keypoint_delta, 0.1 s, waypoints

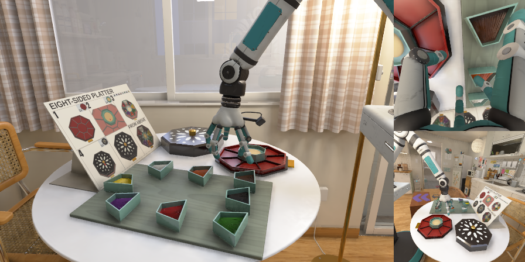R 86 323 789, -10 99 -5, -97 -11 -21, 75, tips 0 -52 147, 112 -36 130, 24 34 147, -25 34 147, -113 -37 129. Base. Camera 1138, -1 30 95, 100 2 0

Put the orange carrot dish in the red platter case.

R481503474465498482516500527t500514500i502499499m491488500r509488500l500500500 B500500500
